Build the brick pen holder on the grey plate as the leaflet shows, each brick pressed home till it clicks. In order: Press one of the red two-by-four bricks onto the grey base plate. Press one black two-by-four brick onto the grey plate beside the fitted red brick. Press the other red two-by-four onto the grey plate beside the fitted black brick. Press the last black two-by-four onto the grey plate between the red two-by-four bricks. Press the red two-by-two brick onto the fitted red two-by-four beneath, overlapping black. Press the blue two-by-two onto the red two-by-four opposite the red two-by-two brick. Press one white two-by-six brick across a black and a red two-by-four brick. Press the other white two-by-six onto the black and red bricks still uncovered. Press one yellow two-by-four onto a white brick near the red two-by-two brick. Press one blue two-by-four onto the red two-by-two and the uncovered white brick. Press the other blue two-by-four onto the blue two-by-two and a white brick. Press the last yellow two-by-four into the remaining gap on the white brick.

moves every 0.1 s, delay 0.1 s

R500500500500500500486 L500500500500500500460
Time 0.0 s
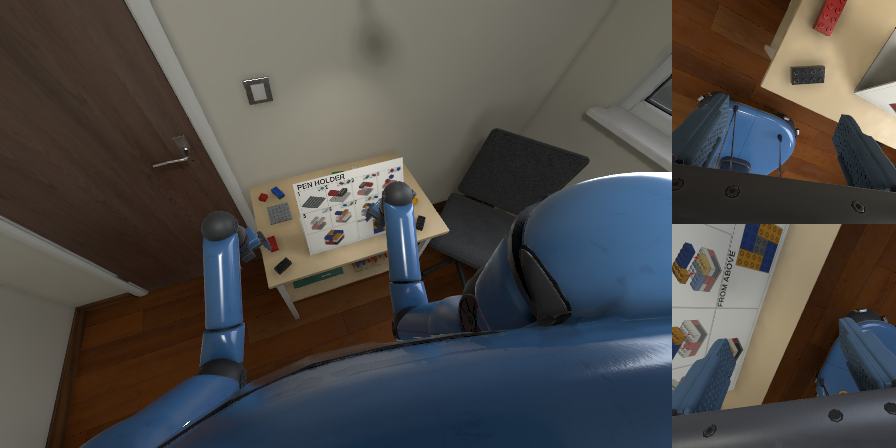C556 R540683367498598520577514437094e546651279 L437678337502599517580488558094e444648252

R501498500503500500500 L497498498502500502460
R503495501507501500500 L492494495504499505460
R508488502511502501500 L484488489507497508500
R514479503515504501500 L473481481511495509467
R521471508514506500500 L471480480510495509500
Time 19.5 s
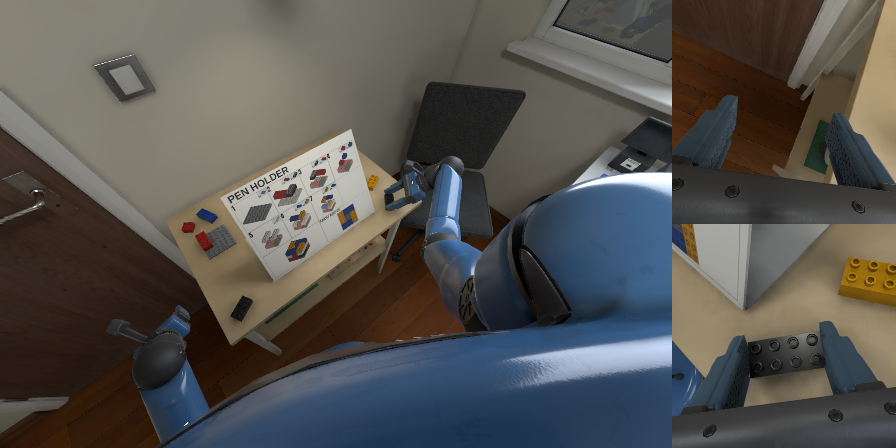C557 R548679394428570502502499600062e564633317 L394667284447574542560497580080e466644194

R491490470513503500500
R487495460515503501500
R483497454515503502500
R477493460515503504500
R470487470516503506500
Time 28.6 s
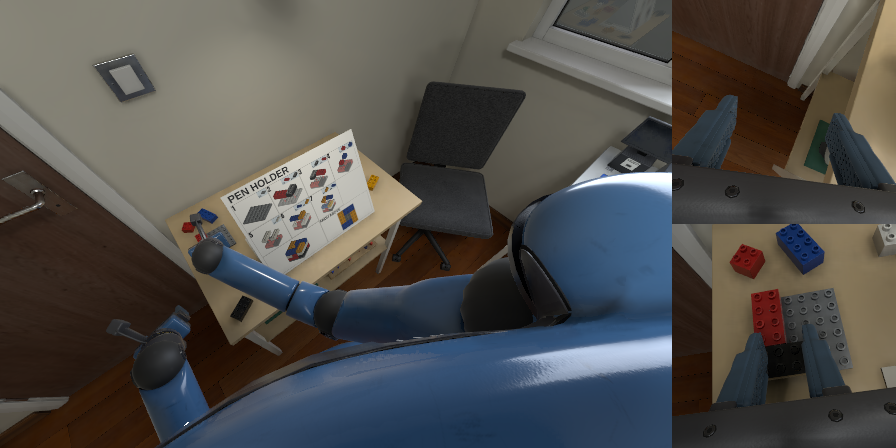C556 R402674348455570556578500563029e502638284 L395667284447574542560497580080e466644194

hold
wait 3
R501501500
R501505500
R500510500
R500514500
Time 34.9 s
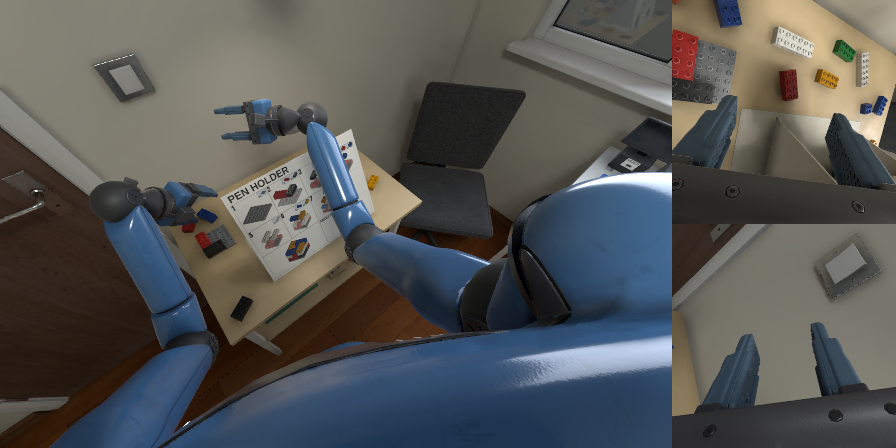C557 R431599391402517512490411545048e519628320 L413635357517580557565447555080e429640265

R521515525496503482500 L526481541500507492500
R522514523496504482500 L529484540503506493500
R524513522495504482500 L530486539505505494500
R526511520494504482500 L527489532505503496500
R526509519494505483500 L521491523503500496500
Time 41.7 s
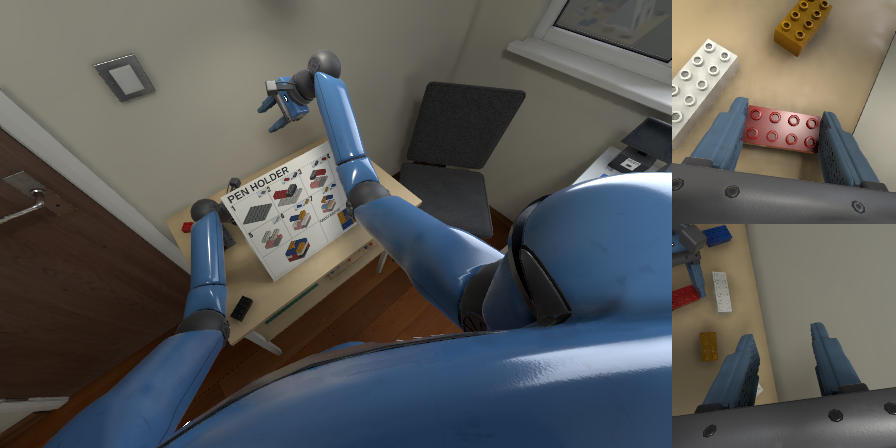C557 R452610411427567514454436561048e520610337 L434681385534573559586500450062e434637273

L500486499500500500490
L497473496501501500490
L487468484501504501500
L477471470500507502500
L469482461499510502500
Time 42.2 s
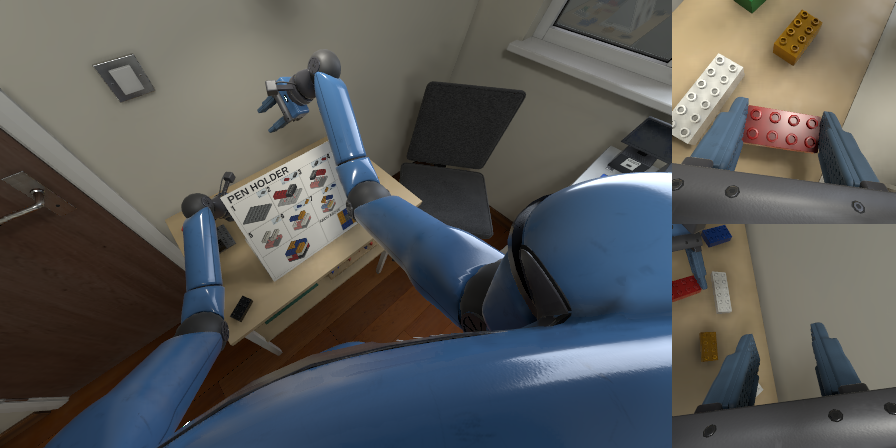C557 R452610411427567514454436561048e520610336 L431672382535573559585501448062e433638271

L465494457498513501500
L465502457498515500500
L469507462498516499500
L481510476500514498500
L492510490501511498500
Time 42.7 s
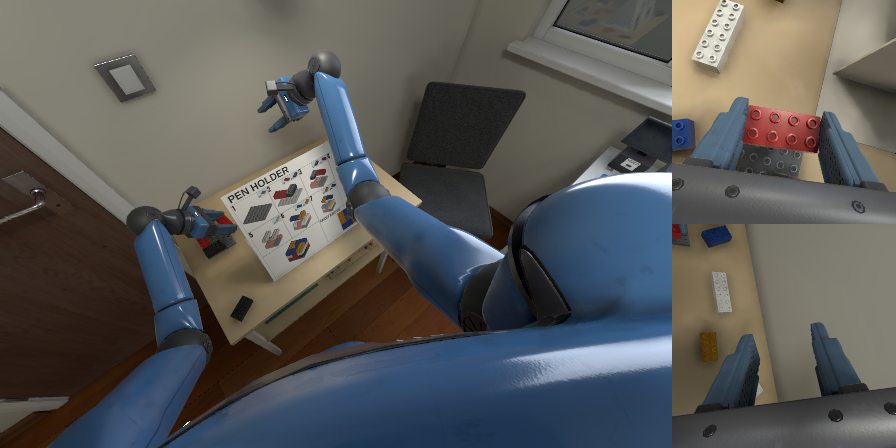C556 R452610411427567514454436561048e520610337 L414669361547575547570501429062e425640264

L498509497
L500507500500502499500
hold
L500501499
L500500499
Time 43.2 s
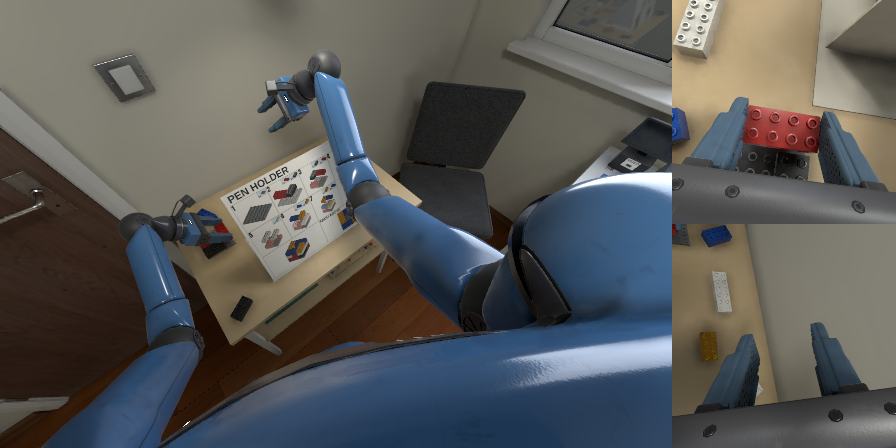C557 R452610411427567514454436561048e520610337 L412673358554573543562500422062e422639265

hold
hold
hold
L501502500
L501504499
L500508499
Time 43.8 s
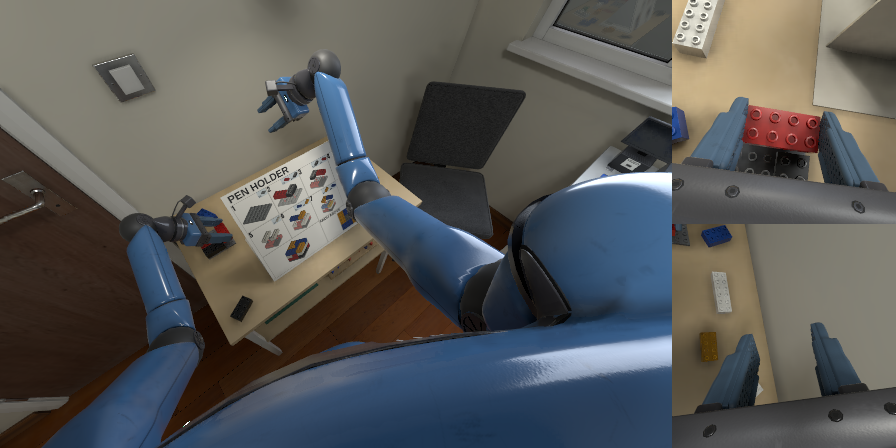C556 R452610411427567514454436561048e520610337 L412674358554573543563500422062e422639265

L500511499
L500510499
L499507499
L499505500
L500505500
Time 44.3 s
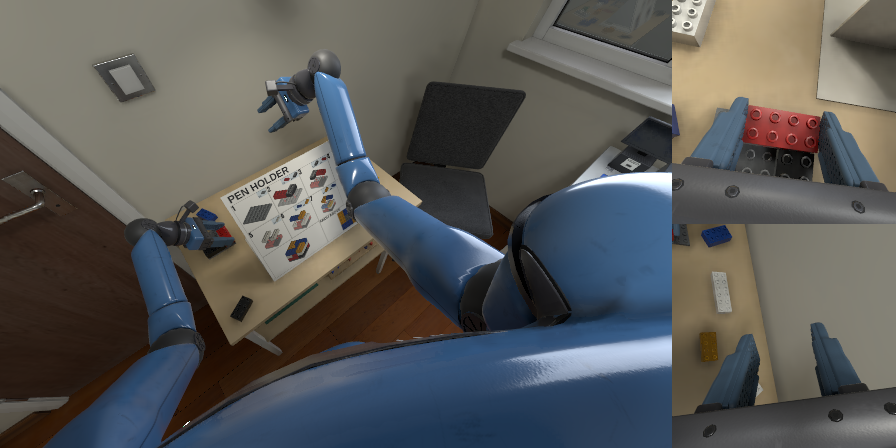C557 R452610411427567514454436561048e520610337 L412678357554573543563499422062e423639264

L500509500500500501500
L500514500499500501500
L500517500498499502500
L500516500
hold
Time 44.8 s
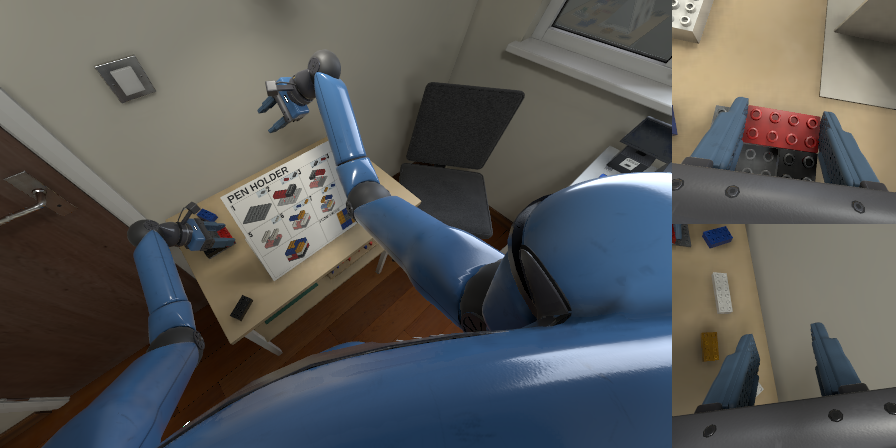C556 R452610411427566515454436561048e519610338 L411680359553573543563500422062e421639266

hold
L501508500499500501500
L501501500500500500511
L501500500
hold
L501499499
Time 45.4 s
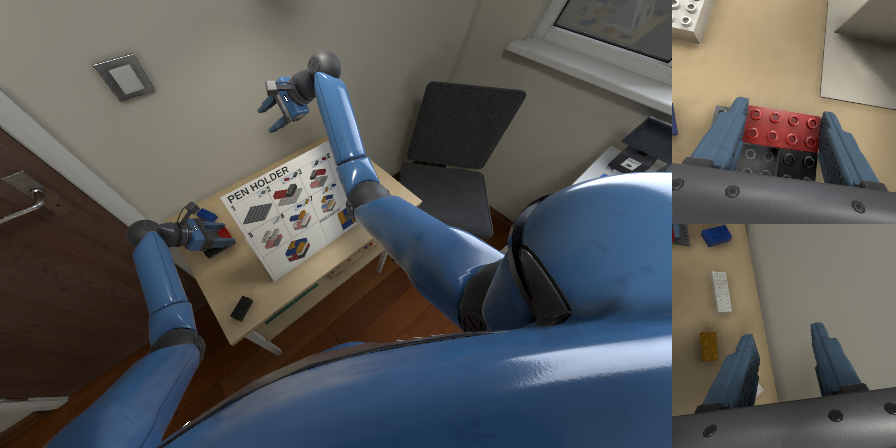C557 R452610410427567514454436561048e520610336 L412680358553573543563500422062e423639264

hold
hold
L500498500
L500488499
L501477496501500501475
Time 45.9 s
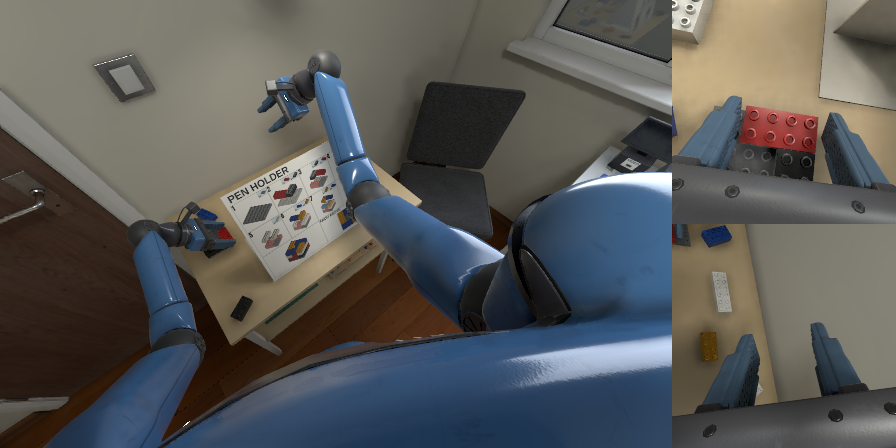C556 R452610411427567514454436561048e520610337 L412679358553573543563500422073e423639264

L507473483502499503500
L514477467503498504500
L518484457503497505500
L519491454502496504500
L518497453500494503500
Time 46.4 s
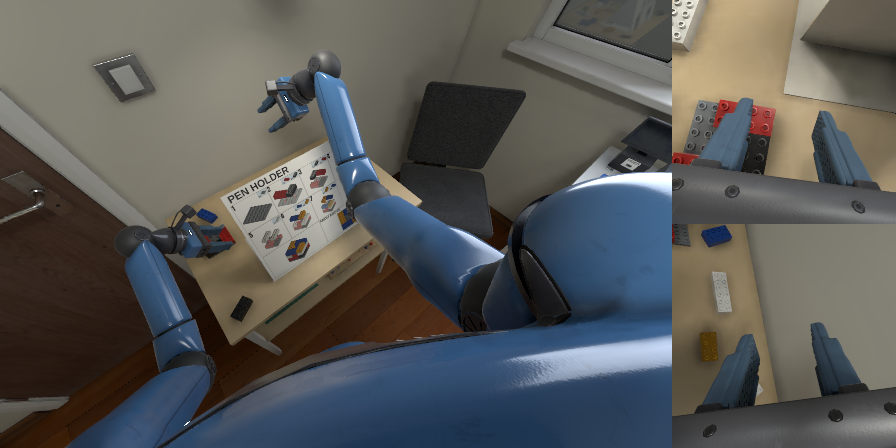C557 R452610411427567514454436561048e520610337 L417668345547574547565507424048e430646252

L518501452499491502500
L517503451497488500500
L516505451496487499500
L516507451495486499500
L517509451493486498500
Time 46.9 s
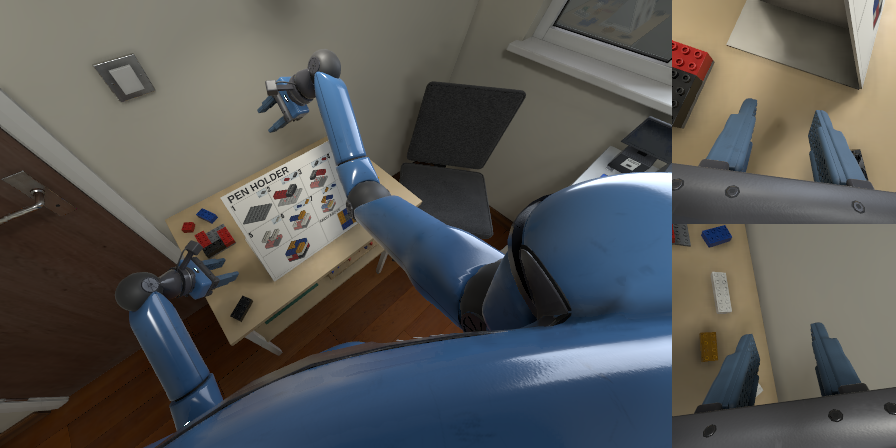C557 R452610411427567514454436561048e520610337 L426668319535577553578507437048e446652226

L516509453493485497500
L514508458495485497500
L508508473499488498500
L502508490502492500500
L500505498
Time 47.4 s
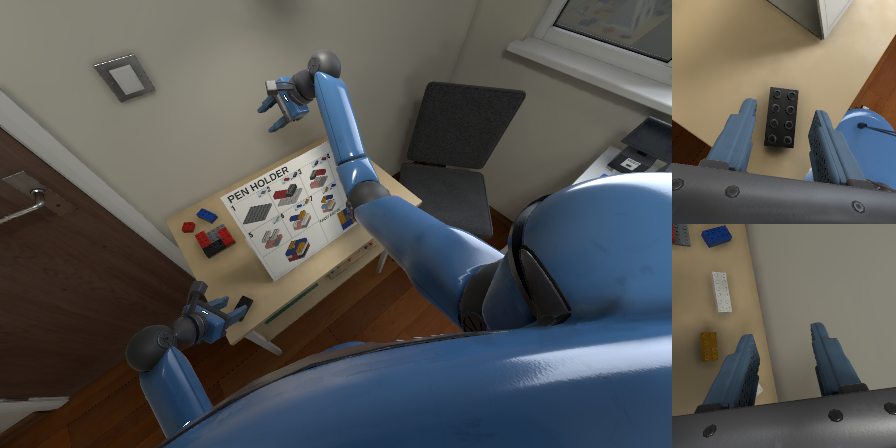C556 R452610411427567514454436561048e520610337 L434672297524580554592499460048e463647202

L500502500500499500500
hold
hold
L500508500
L500515500
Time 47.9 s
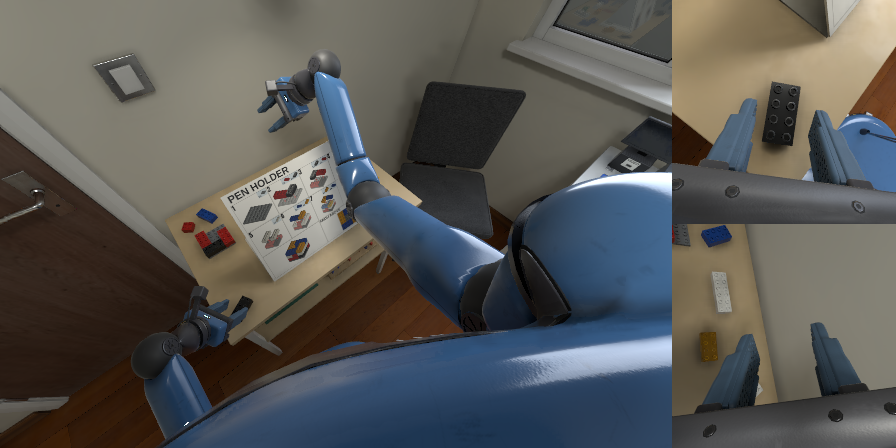C557 R452610411427567514454436561048e520610337 L434674296522580556593500463048e465646199

L500517500
L500514500
L500508500
hold
L500500500
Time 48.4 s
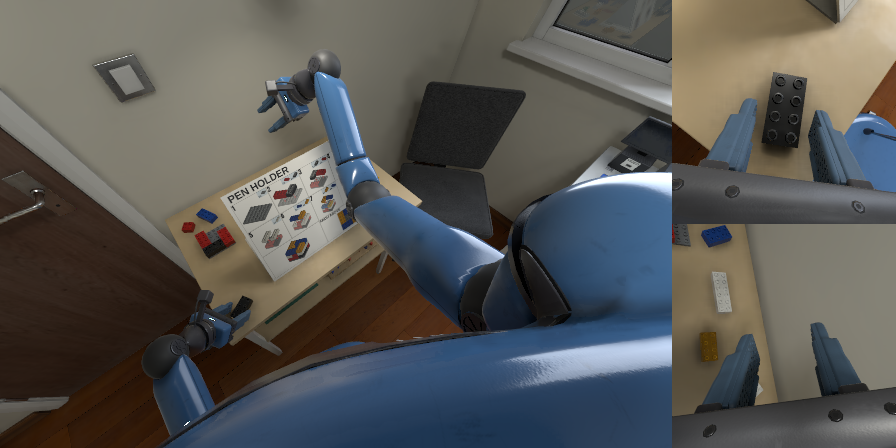C556 R452610411427567514454436561048e520610337 L434681296522580556593500463048e465646198

L500500500500500500460
L500500500500500500460
L500499500500500500460
L500499500500500500460
L500500500500500500469
hold
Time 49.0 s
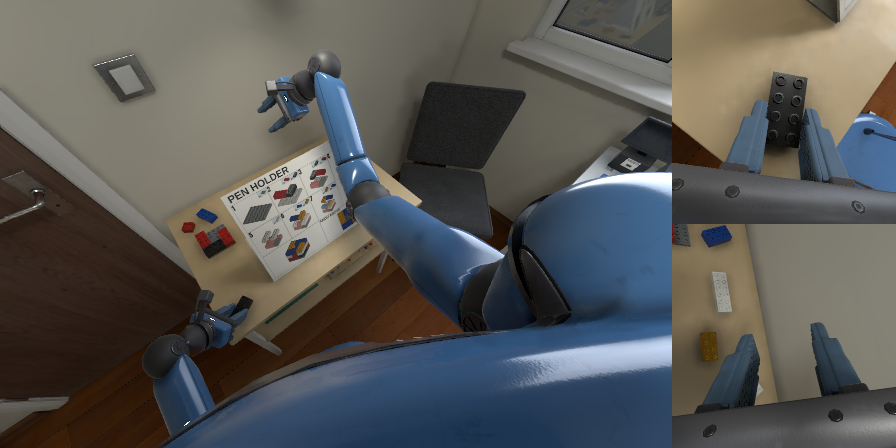C556 R452610411427567514454436561048e520610337 L434681297522580556593500463030e465646198

L500498500
L500488500
L498477503500501500500
L489474516502504502500
L480477530504507505500
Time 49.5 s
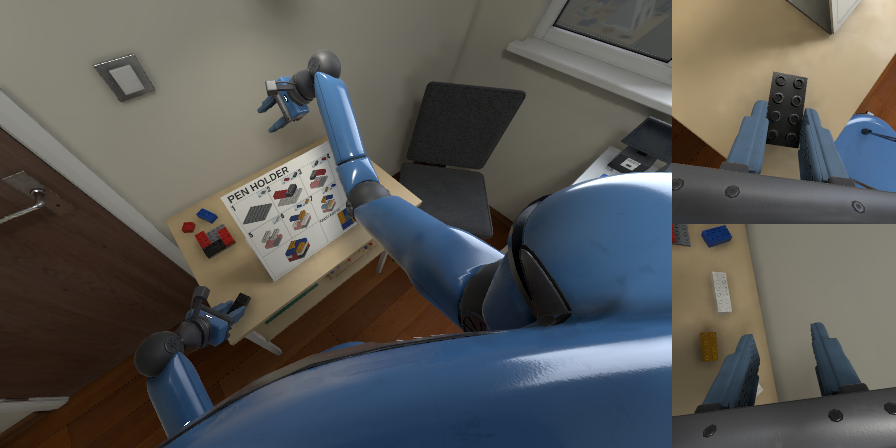C556 R452610411427567515454436561048e520610337 L433675298522580556593501462030e464647200

L475485538504509505500
L474491542504509505500
L475495544503509504500
L476497544502508503500
L476498543501508502500
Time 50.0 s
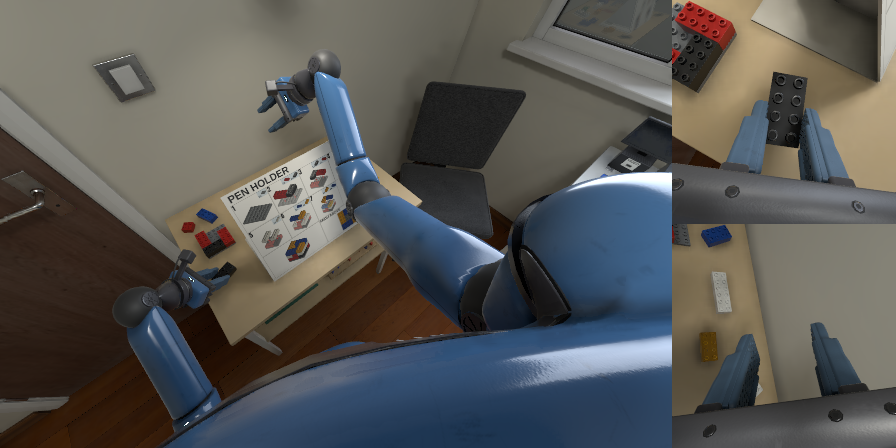C557 R452610411427567515454436561048e520610337 L419669320525578557584511448030e449652222

L477499543500508501500
L478500543499507500500
L478501544498507500500
L478501543496507498500
L479501542494508497500
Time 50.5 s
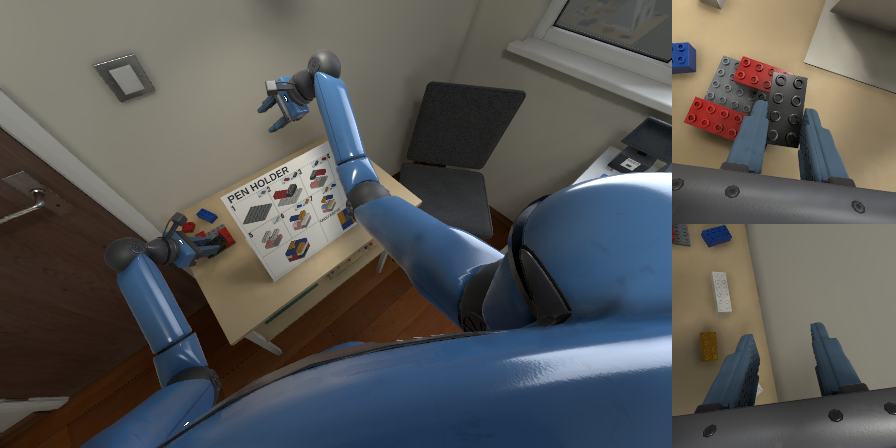C556 R452610411427567515454436561048e520610337 L407669344533579551576510435030e432647248

L480502540494509496500
L482502535494509495500
L488503522497508497500
L495505510501506499500
L499507502502503500500
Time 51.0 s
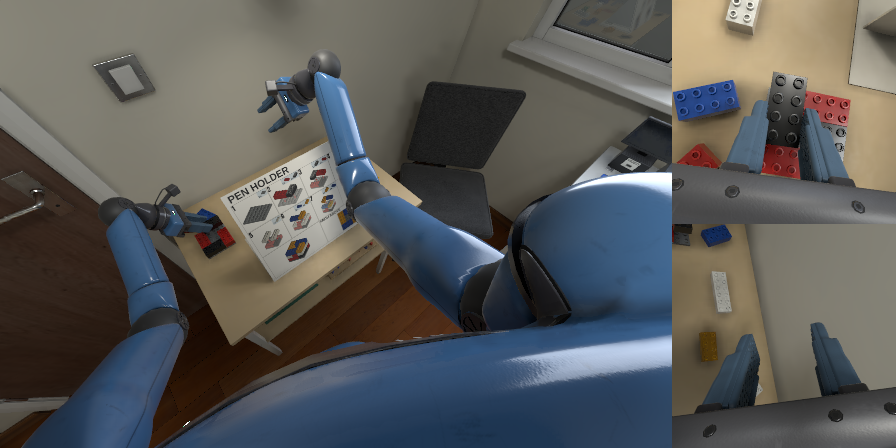C557 R452611410427567514454436561048e520610336 L398670361546580537564499423030e416631272

L500506499
L500504499
hold
R500500500
hold
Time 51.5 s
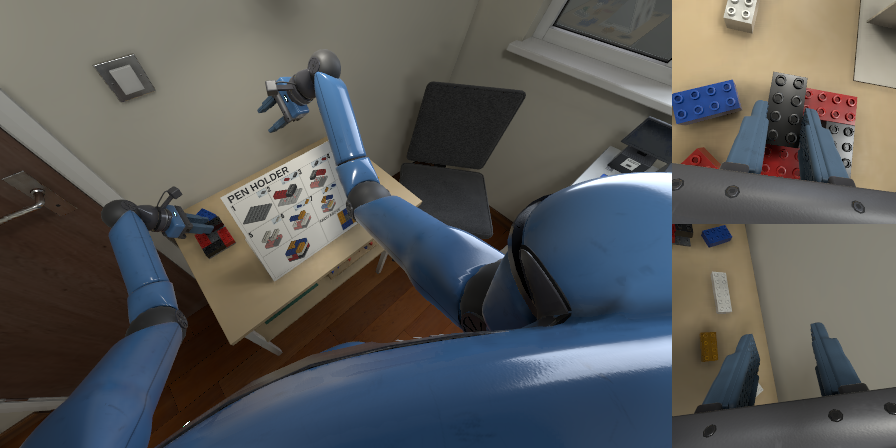C556 R452610411427567514454436561048e520610337 L398673362547580538563500422030e415631273

hold
L500501500
L500503502
L500507501
L500511500
L500511499
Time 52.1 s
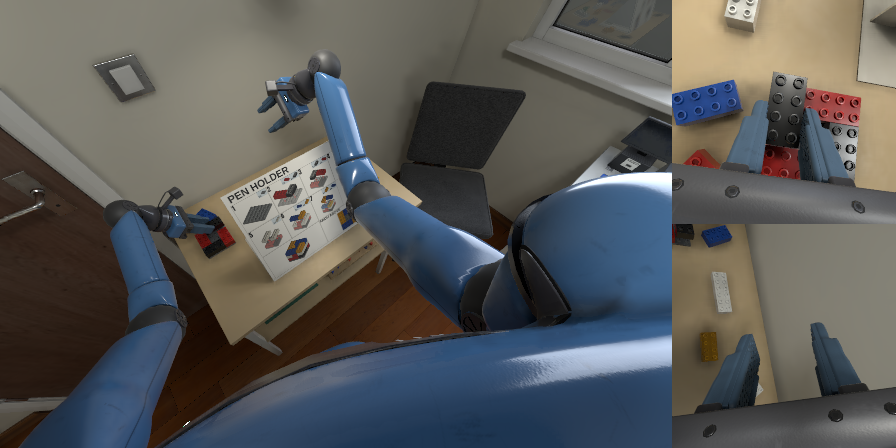C556 R452610411427567514454436561048e520610337 L398674362547580538563500422030e415631274

L500507499
L500505498
L500506499
L500509500499501502500
L500513500498501503500
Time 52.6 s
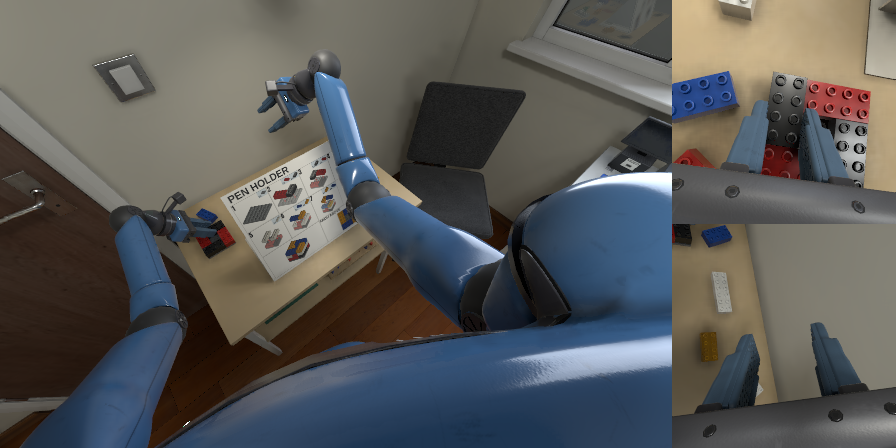C556 R452610411427567514454436561048e520610337 L398679362547580538563500422030e415631273

L500517499497500503500
L500517499497500503500
L500517499
hold
hold
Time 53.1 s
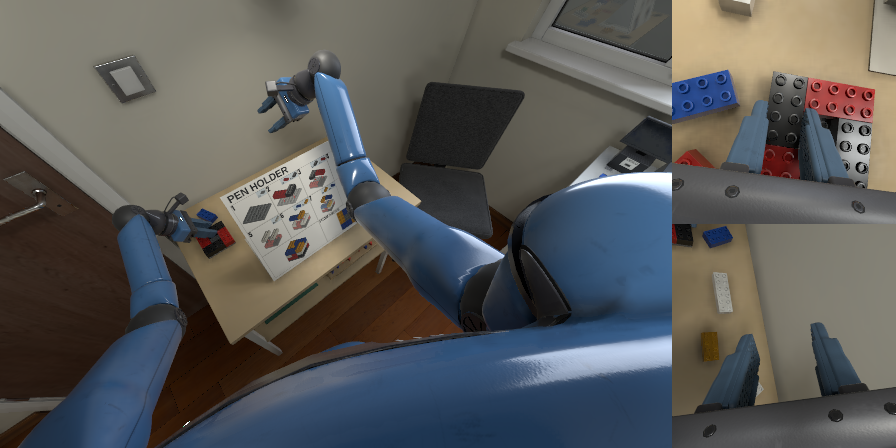C556 R452610411427566515454436561048e519610338 L397680363545581537562501422030e414630275

L500508499499500501500
L501501500500500500511
L501500500
hold
L501499499
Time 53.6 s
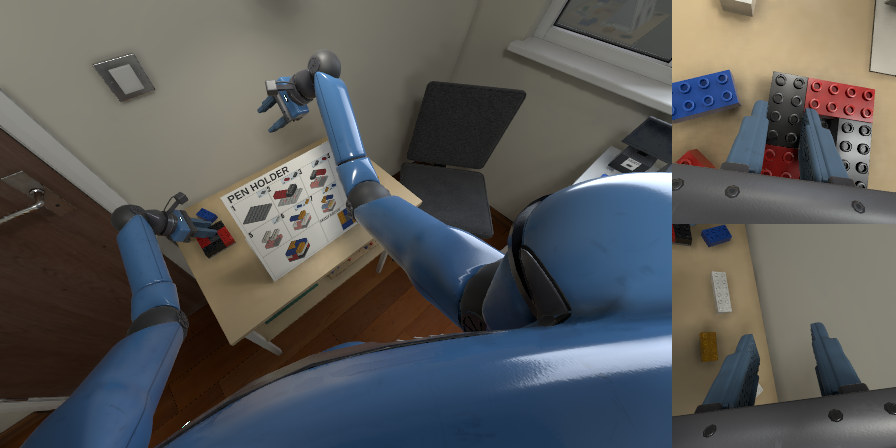C557 R452610410427567514454436561048e520610336 L398680362545581537563501422030e415631273

hold
hold
L500499500
L500494500500500499500
L501488501501500498500
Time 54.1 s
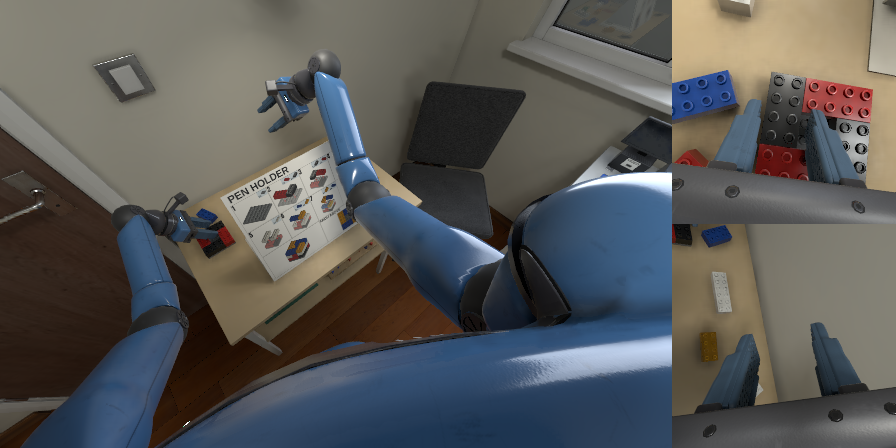C557 R452610411427567514454436561048e520610337 L398679362545581537562501422041e415631273

L504486503501500498500
L507489505500500499473
L509494507
L508498507
L505500504
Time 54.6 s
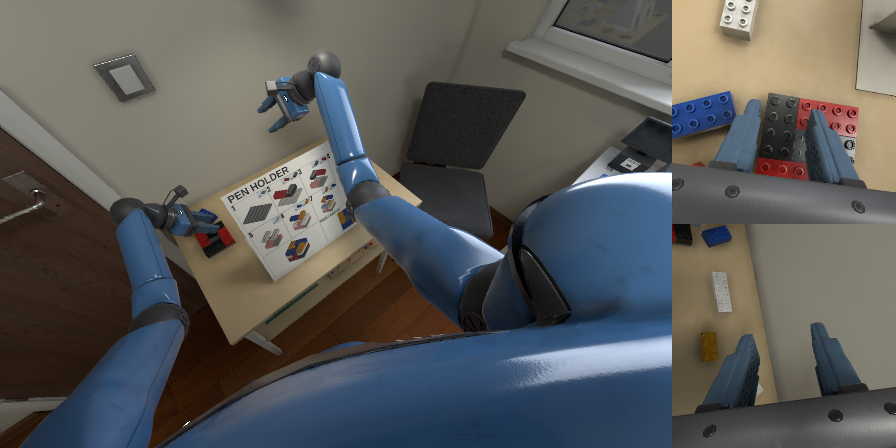C556 R452610411427567514454436561048e520610337 L401674365547580537562500422041e416630275

hold
L500504499
L500509499
L500514500
L500516500500500501500
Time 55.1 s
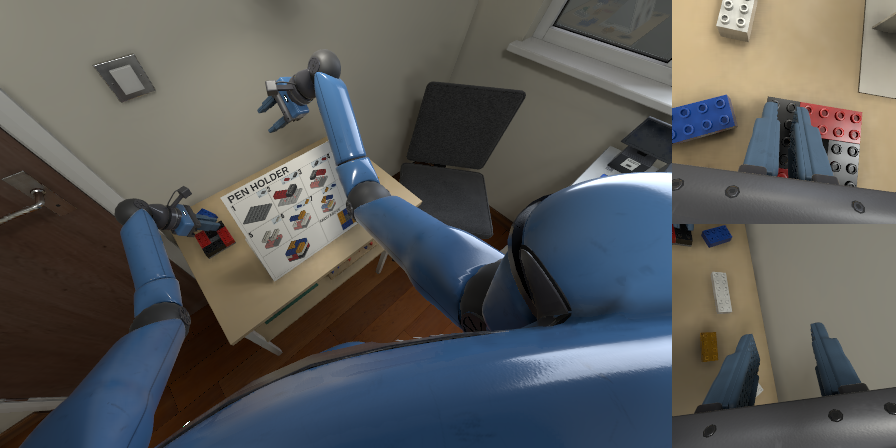C556 R452610411427567514454436561048e520610337 L402677365547580537562500422014e416630275

L501518499
L501520500498500501500
hold
hold
L501509499499500500500
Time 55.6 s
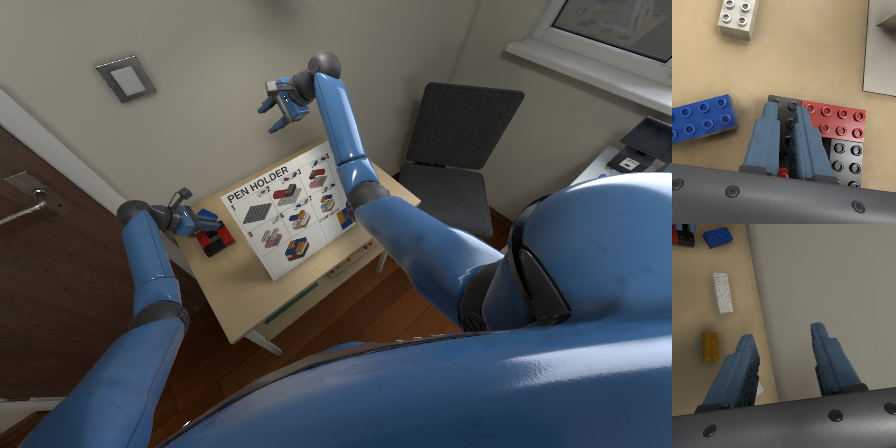C556 R452610411427566515454436561048e519610338 L400677367546580539562502422014e415630277

L500500500500499500534
L499491501500497501500
L497485502500494502500
L495487502501489502500
L492494504502484502500
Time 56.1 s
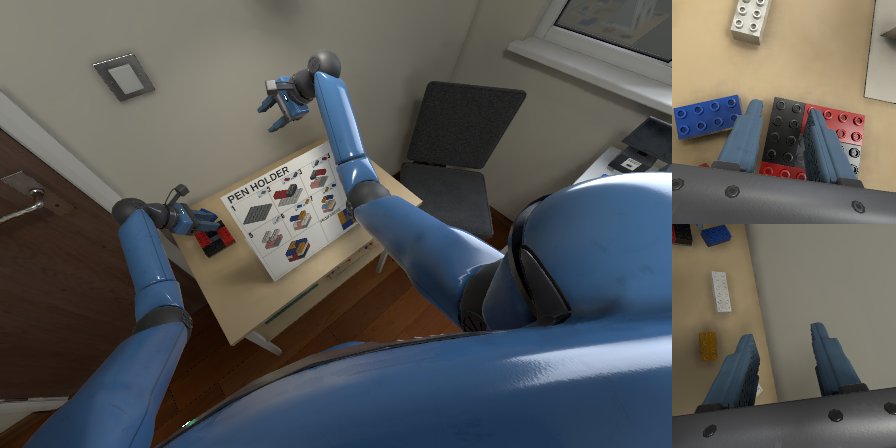C557 R452610410427567514454436561048e520610336 L400673366542580542568503426046e417632273

L487499505502481502500
L483499505502481501500
L479498504502481500500
L476497503503481500500
L474496502503481500500
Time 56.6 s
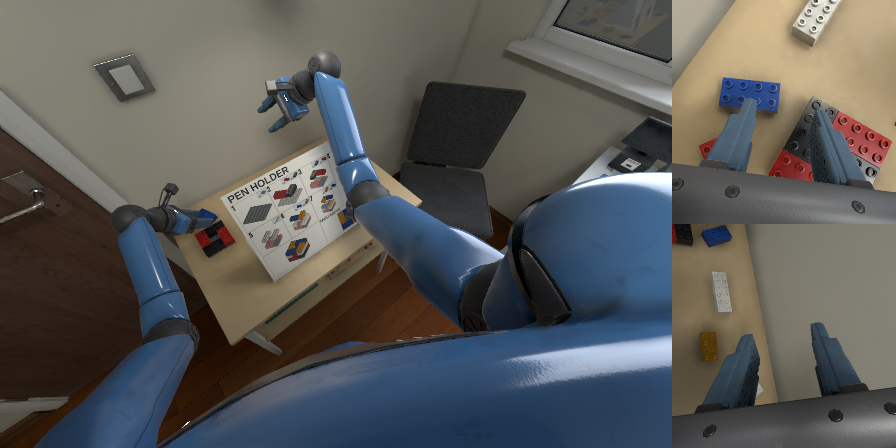C557 R452610410427567514454436561048e520610336 L391672368523579557589507454048e420636268

L472495501503482499500
L473496501503482498500
L476498501503481498500
L481501500503481497500
L487504500503483496500
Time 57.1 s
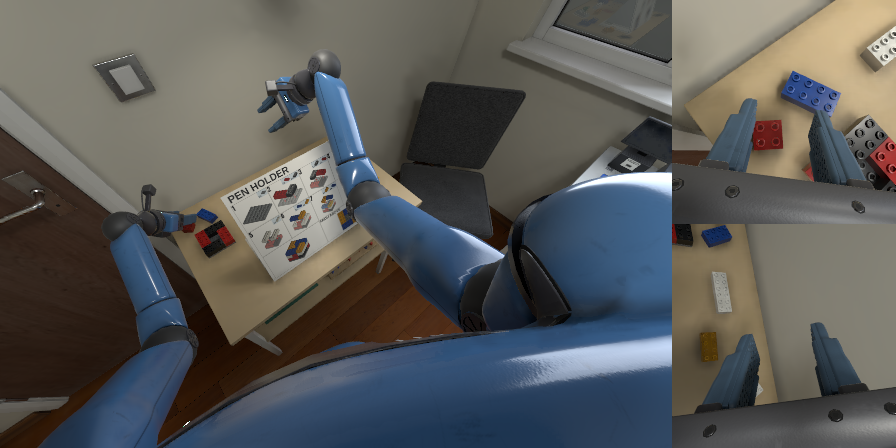C557 R452610411427567514454436561048e520610337 L377670369504575566599505488048e420638265

L493507500502487496500
L498510500501491497500
L499507500501495499500
L500502500
hold
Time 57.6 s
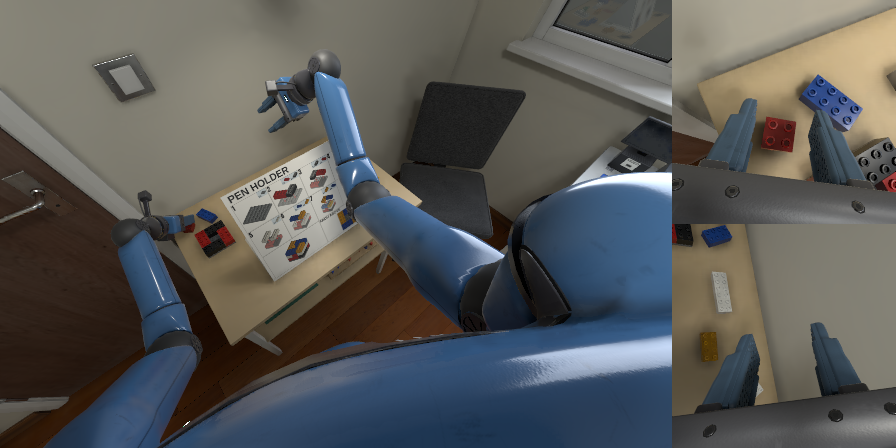C557 R452610411427567514454436561048e520610337 L374674369495573568600500507048e421639263

hold
L500507500500501500500
L500514499
L500517499500501500500
L500516499
L500509500
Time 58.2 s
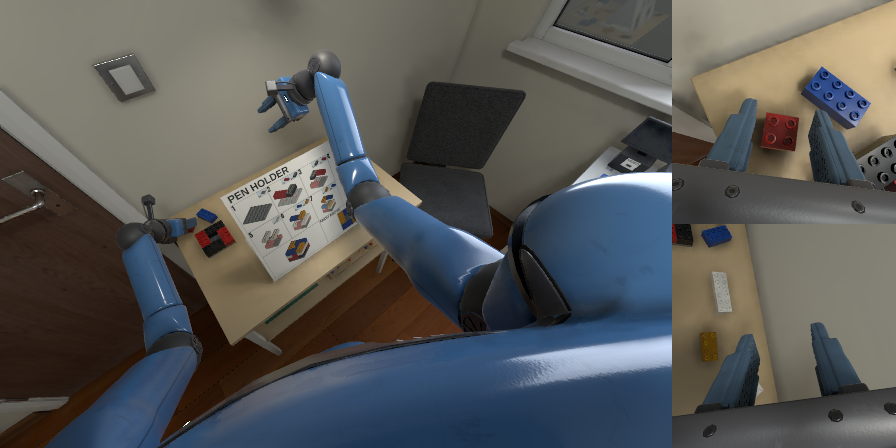C556 R452610411427567514454436561048e520610337 L375679369496573568600500506048e422640263

hold
hold
L500500499500500500460
L500500499500500500460
L500500500500500500460
hold
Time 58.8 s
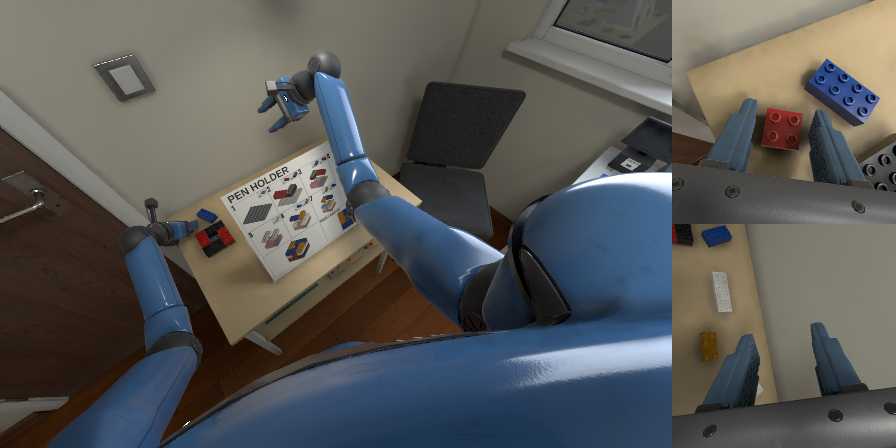C556 R452610411427567514454436561048e520610337 L375682369496573568600500506046e422640263

L500499500500500500462
hold
L500497499
L500486499
L497474496501499501500
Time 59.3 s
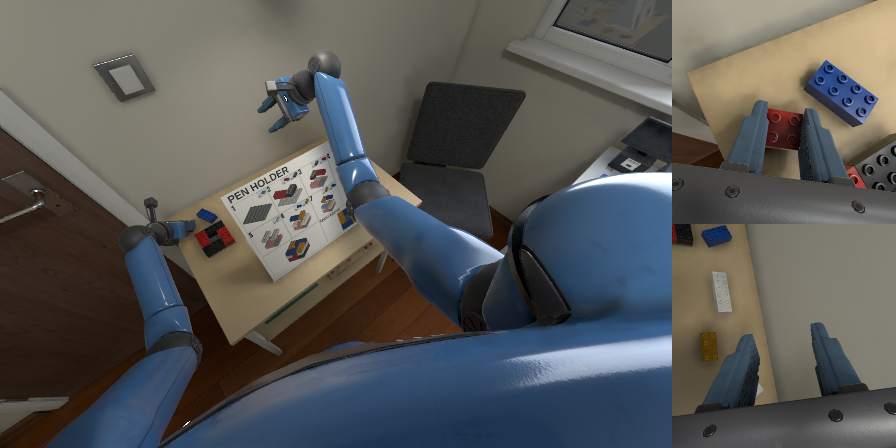C557 R452610411427567514454436561048e520610337 L375680369496573568600500506030e422640263

L488469481503496502500
L478472466504493503500
L473479457504491502500
L470487453503489501500
L469493451500489500500
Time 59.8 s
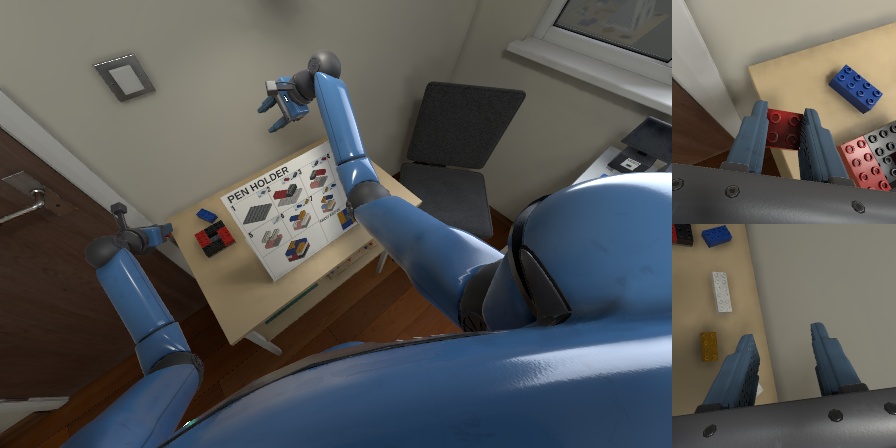C556 R452610411427567514454436561048e520610337 L365666354486569571598503517030e423644254

L470497453498489498500
L475499461496491497500
L481500470495494497500
L489500483497497498500
L497500495499499499500
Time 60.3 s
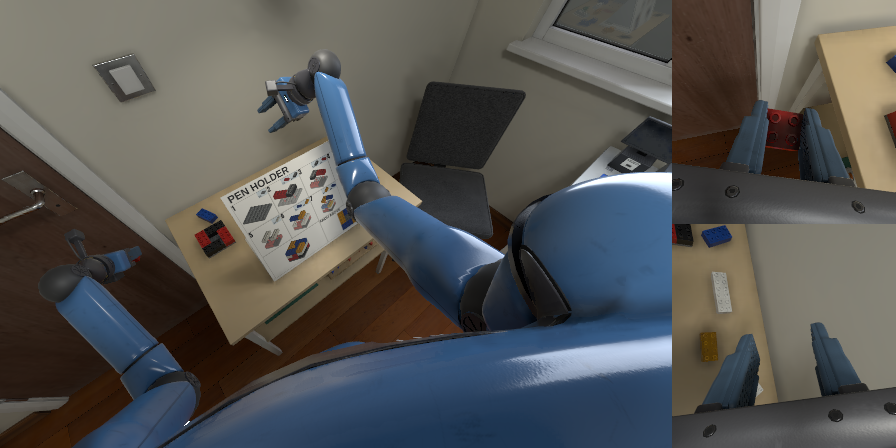C556 R452610411427567514454436561048e520610337 L351665333477573565595500532030e423646245

hold
hold
L500500500
hold
B500498501
B500492504
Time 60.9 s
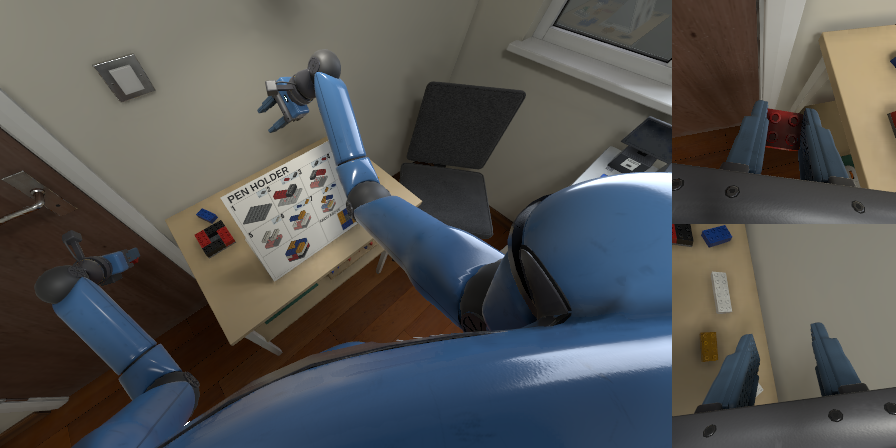C556 R452610411427567514454436561048e520610337 L351665332478573564595500533030e423646245

B502482508
B504473512
B505464515
B506457519
B507450523
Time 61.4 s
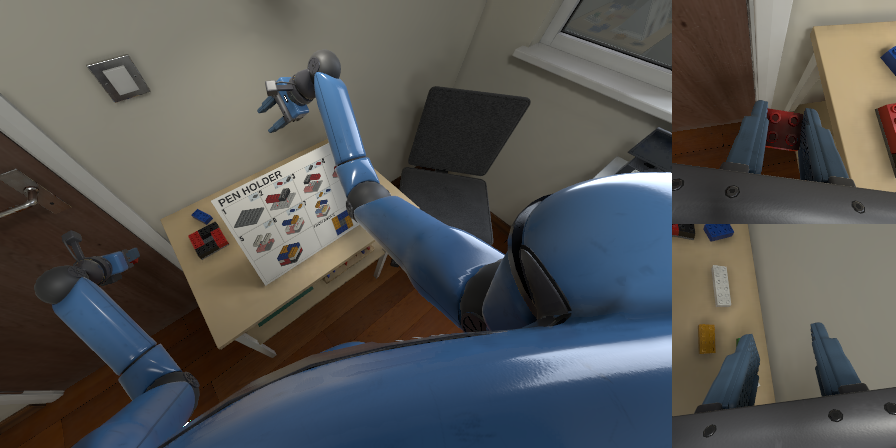C556 R452610411427567515454436561048e519610336 L351665332478573564595500533030e421646245

B508445525
B509441527
B510437529
B510434531
B510433531
